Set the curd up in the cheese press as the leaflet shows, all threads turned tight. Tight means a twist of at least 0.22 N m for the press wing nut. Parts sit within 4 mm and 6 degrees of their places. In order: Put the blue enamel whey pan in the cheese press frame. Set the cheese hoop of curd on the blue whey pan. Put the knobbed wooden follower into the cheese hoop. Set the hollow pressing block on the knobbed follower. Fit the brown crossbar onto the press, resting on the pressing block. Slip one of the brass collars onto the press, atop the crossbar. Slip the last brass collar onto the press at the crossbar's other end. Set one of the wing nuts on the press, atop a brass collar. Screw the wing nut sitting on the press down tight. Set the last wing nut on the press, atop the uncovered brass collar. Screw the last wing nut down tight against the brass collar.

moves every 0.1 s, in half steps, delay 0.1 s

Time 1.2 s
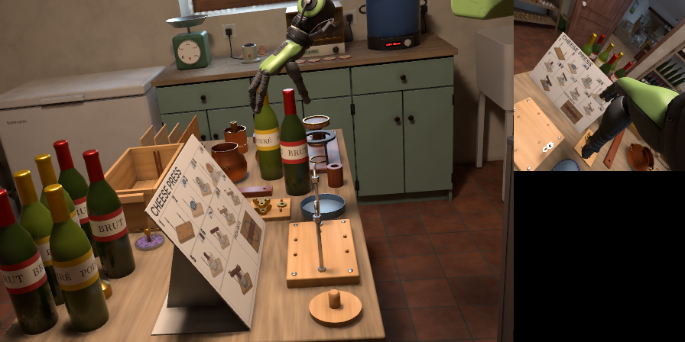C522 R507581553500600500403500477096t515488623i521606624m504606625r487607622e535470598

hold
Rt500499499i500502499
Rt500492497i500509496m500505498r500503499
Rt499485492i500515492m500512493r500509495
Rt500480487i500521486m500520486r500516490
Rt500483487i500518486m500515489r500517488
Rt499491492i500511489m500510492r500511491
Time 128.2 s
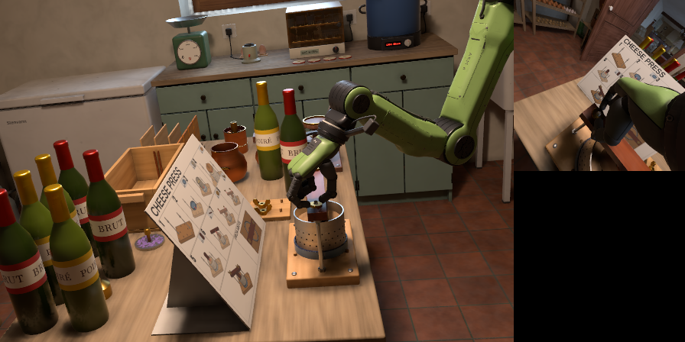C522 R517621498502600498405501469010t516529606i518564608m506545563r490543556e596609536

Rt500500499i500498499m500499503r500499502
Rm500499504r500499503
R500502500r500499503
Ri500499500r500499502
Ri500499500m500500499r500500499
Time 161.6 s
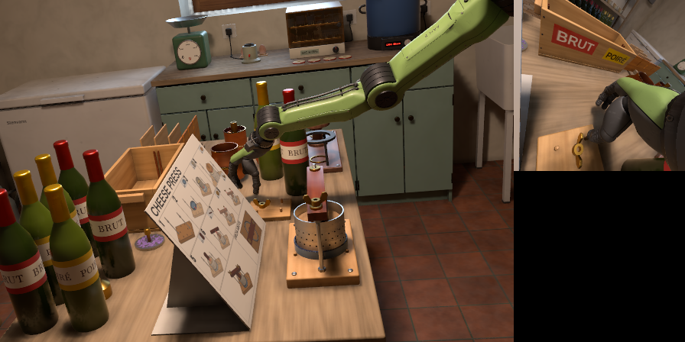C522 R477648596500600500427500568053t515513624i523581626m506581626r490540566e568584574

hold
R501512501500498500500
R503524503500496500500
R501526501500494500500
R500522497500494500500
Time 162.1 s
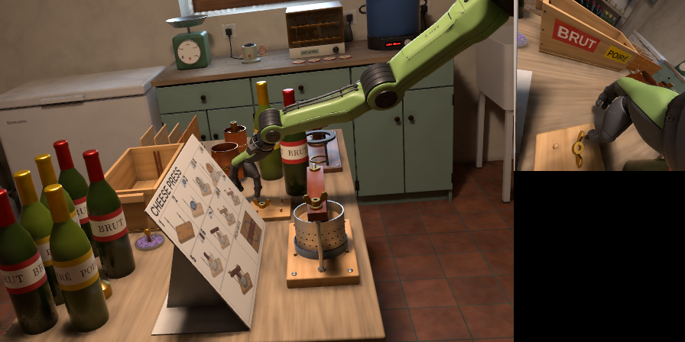C522 R478653596500600500425500566053t515513624i523581626m506581626r490540566e568583573

R497516492500492500500
R496510487500492500500
R494508486500492500500
R496508487500494500500
R501506490
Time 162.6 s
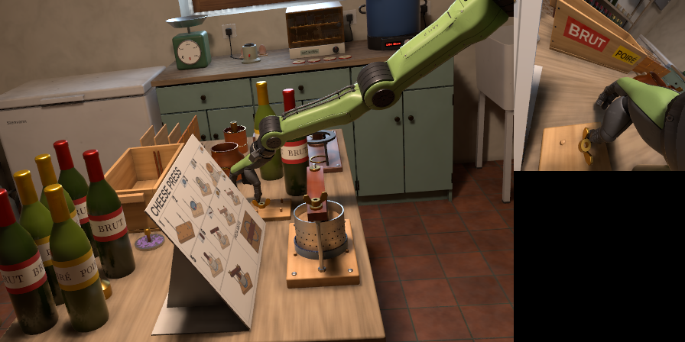C522 R477656594500600500421500561053t515513624i523581626m506581626r490540566e565582570

R510504493500502500500
R513502496500504500500t500499500
R511498494
R498498487500498500500
R488500480500492500500
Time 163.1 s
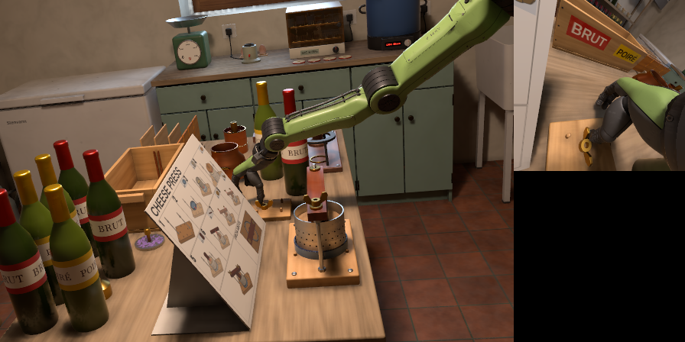C522 R478656591500600500421500561054t515512624i523581626m506581626r490540566e569585571

R490498476500492500500
R501498479500496500500
R501492490
R499484499500502500500
R496472501500506500500
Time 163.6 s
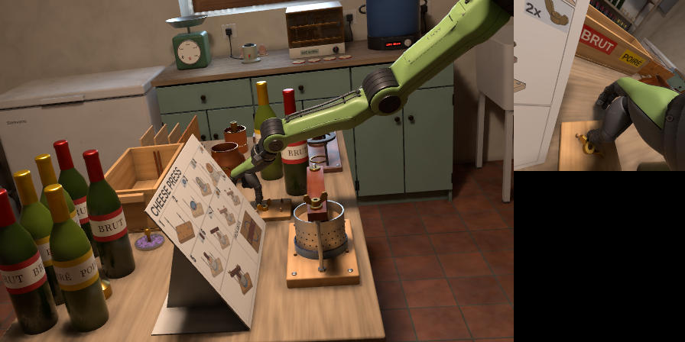C522 R477654588500600500419500559054t515512624i523581626m506581626r490540566e569586570

R503468500500508500500
R521476493500510500500
R542488482500508500500
R556494474500508500500
R558496472500506500500
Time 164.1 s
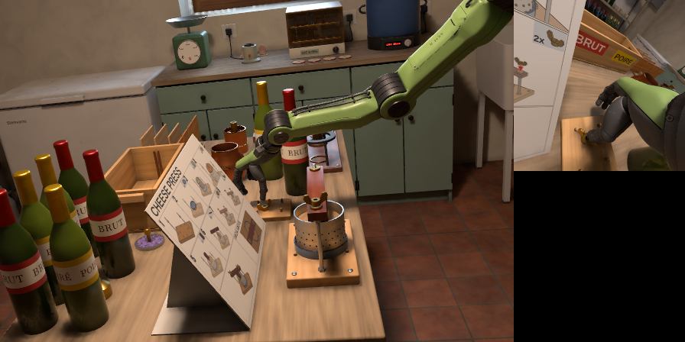C522 R486649584500600500425500566054t515512624i523581626m506581626r490540566e578593575

R537498482500504500500
R511500491
hold
hold
hold
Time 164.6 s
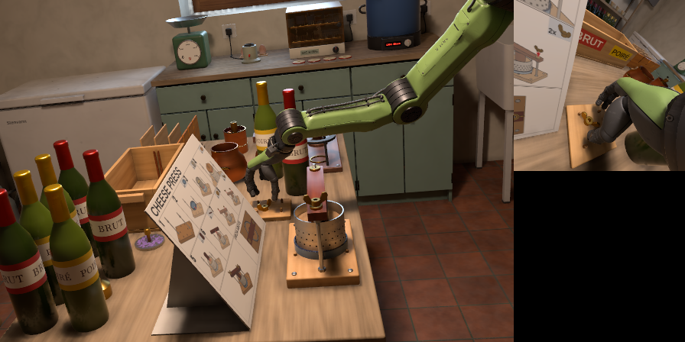C522 R489649582500600500425500566054t515512624i523581626m506581626r490540566e582595577

hold
Rt500505500i500496500m500495500
R500500500t500512500i500488500m500488500
Rt500509499i500496499m500496499r500500499
Rt500501500i500498500m500498500r500499500
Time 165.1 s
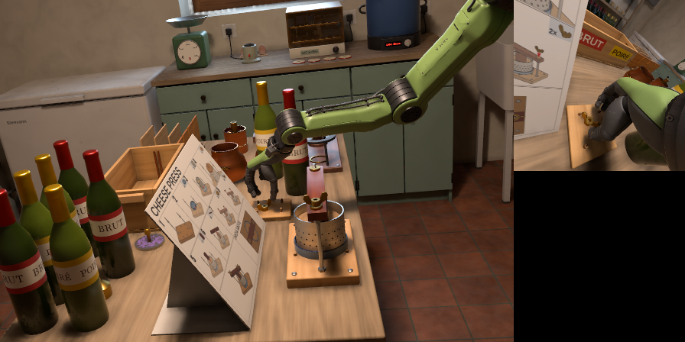C522 R489649582500600500425500566037t515521624i523573626m506573625r490540566e582595577

Rt500502500i500496500m500497500r500499500
Ri500495500
Rt500504500m500496500
Rt500508499i500495499m500496499r500501499
Rt501519496i499490498m500491497r500501498
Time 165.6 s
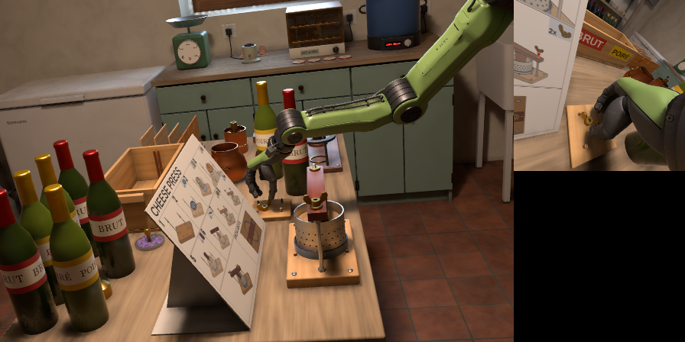C522 R489649582500600500425500566029t515525624i523569625m506569625r490540566e582595577

Rt500501500i500499500m500499500r500501500
Rt500494501i500504501m500503501r500500501
Ri501506501
hold
R497510497500496500500
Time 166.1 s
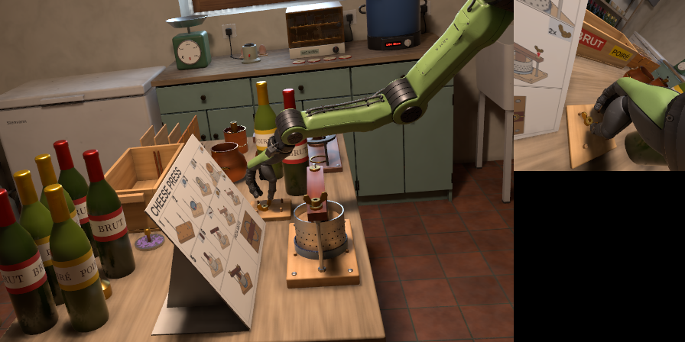C522 R489649582500600500425500566029t515525624i524569625m506569625r490540566e582595577

R494520494500492500500
R496528496500492500500
R499528499500492500500
R501524499500494500500
R501518499500496500500
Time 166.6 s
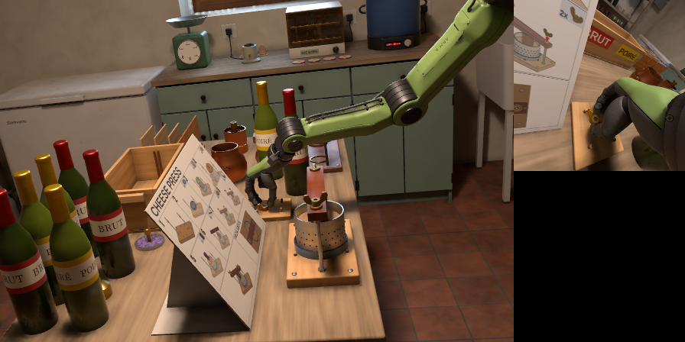C522 R489655581500600500421500561030t515524624i524569625m506569625r490540566e582596575

R500510500
hold
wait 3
Rt500504500i500496500m500495500
hold
Rt500504500i500496500m500495500
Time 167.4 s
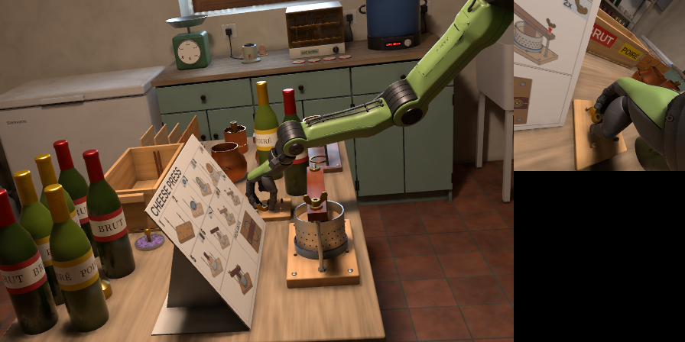C522 R489657581500600500420500561026t515526624i524567625m506567625r490540566e582596575

Rt500503500i500495500m500495500
Rt500503500m500495500
Rt500503500i500495500m500495500
Rt500503500i500495500m500495500
Rt500504500i500495500m500495500
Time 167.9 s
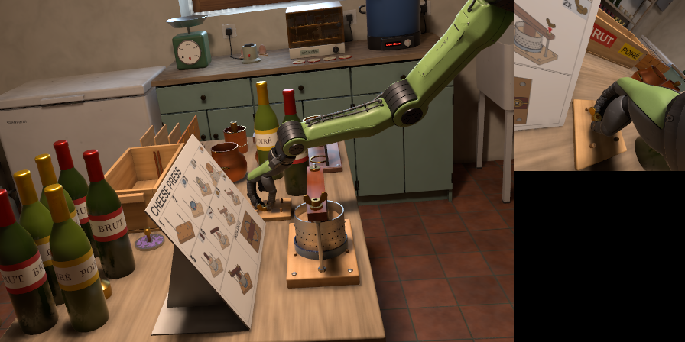C522 R489657581500600500420500561014t515531624i524560625m506559626r490540566e582596575

Rt500499500i500495500m500500499
Rt500504499i499498499m500498499
Rt501512496i499497498m499495497r500500498
Rt501514496i499497498r500500497
Ri499495499
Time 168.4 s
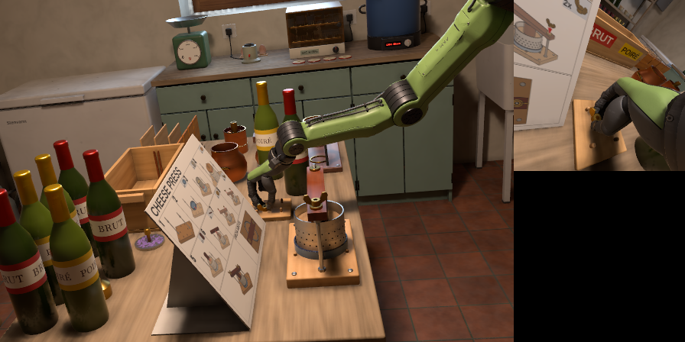C522 R489657581500600500420500561011t516532624i524558625m506557625r490540565e582596575

Rt500511497i499494498m500494498r500500497
Rr500500497
hold
Rt501512497r500501497
Rm500494497
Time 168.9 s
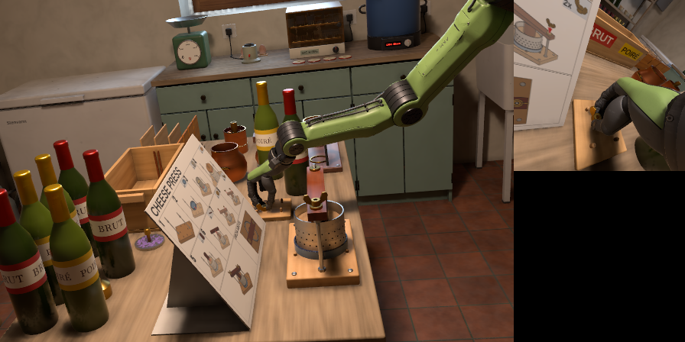C522 R489656581500600500420500561010t515532624i524558625m506557625r490540560e582596575

Rt501513496i498494498r500501497
R500496500
R500486500500502500500r500501498
R500476500500504500500t500514496i499493498m500493497
R501468499500506500500r500501499
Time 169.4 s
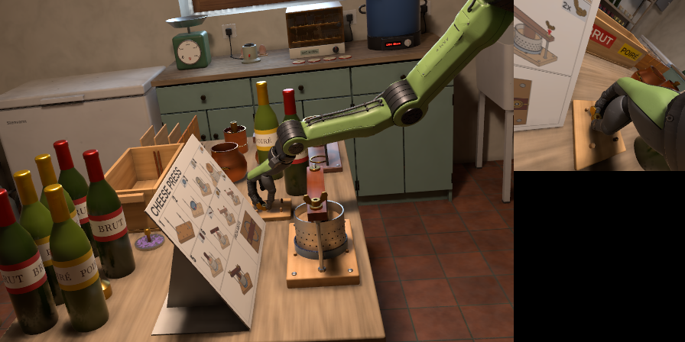C522 R488655581500600500421500561010t516533624i524558625m506557625r490542557e582596575

R501454487
R502438466
R509426450500496500500
R519422440500494500500t501515495i498492497m499492496
R530422440500494500500t501516494
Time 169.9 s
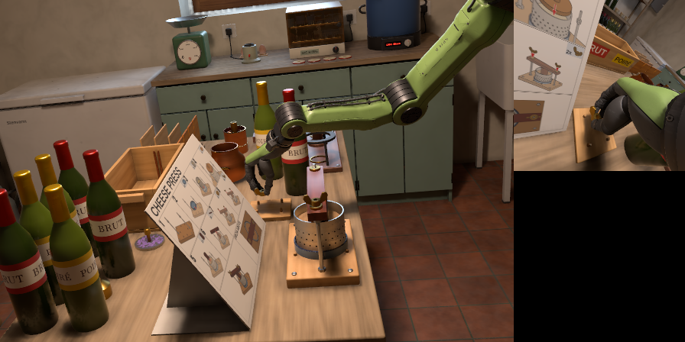C522 R490639574500600501421499562010t516533624i524558625m507557625r490543556e582596576

R537422441500494500500
R544424446500492500500
R550424448501490499500
R557426450501490499500
R566432452500488500500
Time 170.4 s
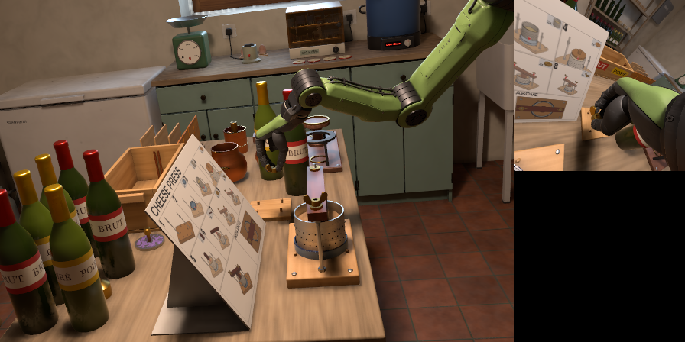C522 R503615557499600501417498555009t516533624i524558625m506557625r490543556e585598576

R570446454500486500500
R569462458500486500500
R557482464499488499500
R542500474499492496500
R525510485499496496500
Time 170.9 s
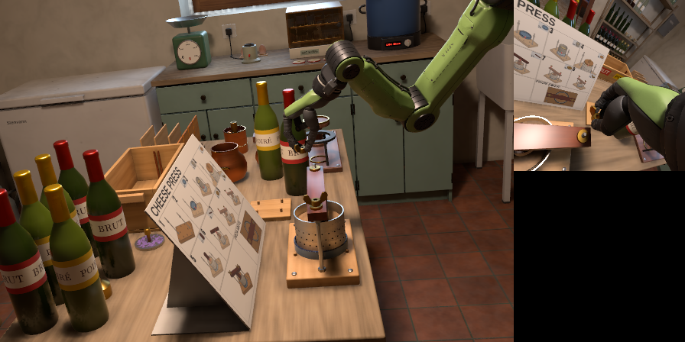C522 R519607548498600501411498546009t516533624i524558625m506557625r490543556e590602574

R510506493
R501502496
Rt500515495
hold
hold
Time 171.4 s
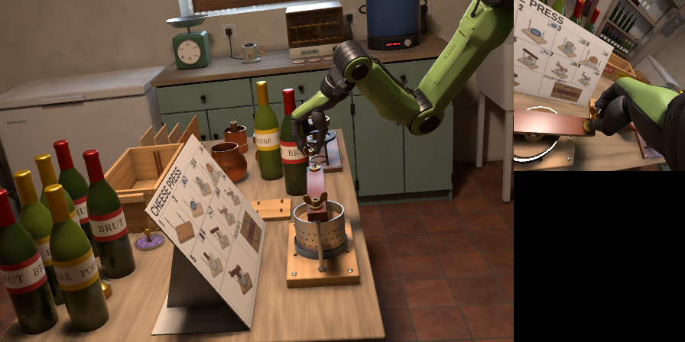C522 R521608547500600500411500545009t515533624i524558625m506557625r490543556e591602574

R485496513500508500500
R468494527500516500500
R457504536500520500500
R455518540500520500500
R462520536500516500500
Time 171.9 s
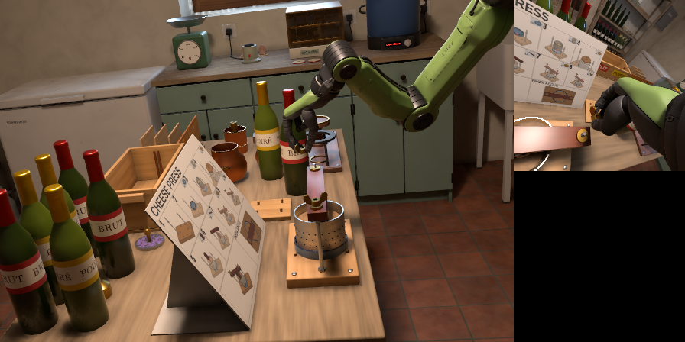C522 R514608553500600500417500555009t515533624i524558625m506557625r490543556e586599576

R475516526500512500500
R489508514
hold
hold
hold
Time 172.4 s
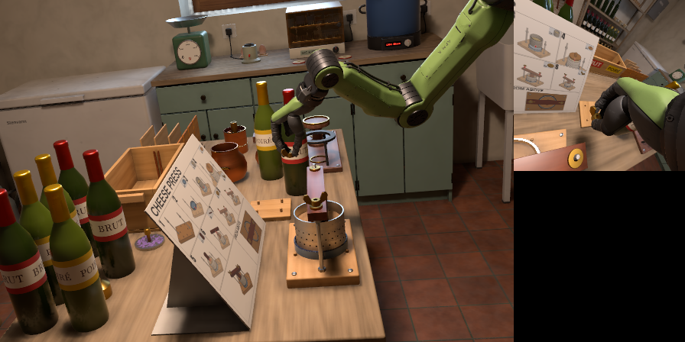C522 R509611557500600500421500561009t515533624i524558625m506557625r490543556e585598577

R500496500
R500484500e500484500
R500468500e501466501
R500454500e500456500
R501448501e497454500
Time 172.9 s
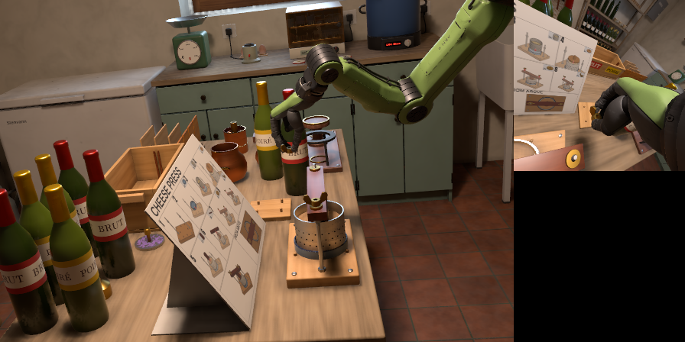C522 R509606557500600500421500561009t515533624i524558625m506557625r490543556e585591577

R500446500e496454499
R500450500e497456500
R500456500e500458500
R500458500e500458500
R500466500e504460501
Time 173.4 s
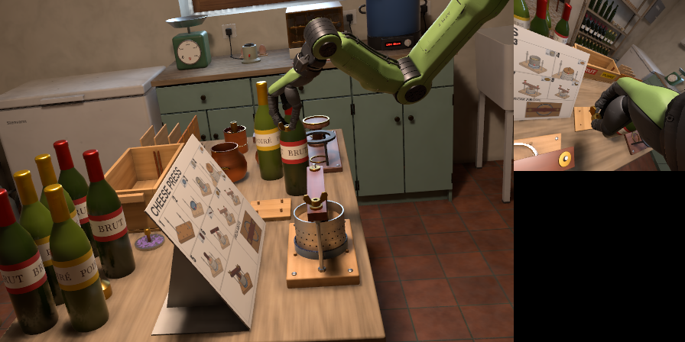C522 R509593558500600500421500561009t515533624i524558625m506557625r490543556e584579577

R501480499e507470501
hold
hold
hold
hold
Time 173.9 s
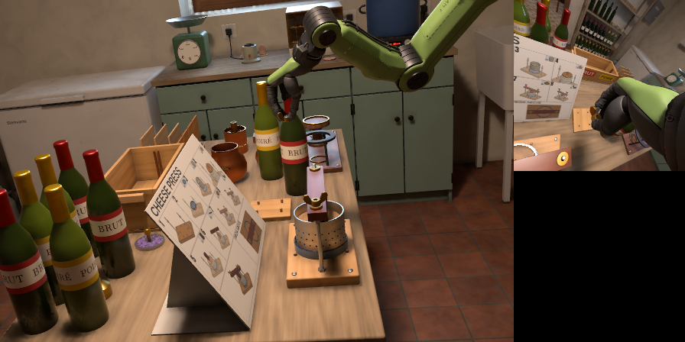C522 R509589557500600500421500561009t515533624i524558625m506557625r490543556e585575577

hold
R511512489500492500500
R524526476500484500500
R538540467500476500500
R543548461501470501500
